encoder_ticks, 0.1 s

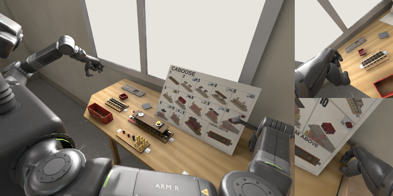R joints 91 62 -97 62 94 -44 -1, 606 -507 42, 0 0 -100, 100 1 0, 10, tips 15 35 125, 24 59 125, 6 60 125, -10 42 56, -22 42 51. L joints 78 73 -52 120 72 -86 43, 449 325 198, 0 0 -100, -100 0 0, 23, tips 17 -20 106, 17 -74 107, 6 -44 74, -10 -40 66, -21 -39 59. Torso joints 264. Base. Camera 26 -451 586, 62 55 -56, 65 -76 -3
3087,2749,941,2749,3118,1545,2039,10,15,35,125,24,59,125,6,60,125,-10,42,56,-22,42,51,2937,2875,1460,3411,2865,1072,2535,23,17,-20,106,17,-74,107,6,-44,74,-10,-40,66,-21,-39,59,264,0,0,2048

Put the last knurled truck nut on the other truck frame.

3118,2790,989,2776,3179,1464,1897,0,16,46,121,23,53,124,6,54,123,-10,42,57,-21,41,51,2938,2876,1461,3412,2865,1072,2535,24,16,-20,107,17,-74,107,6,-44,74,-10,-40,66,-21,-39,59,264,0,0,2048
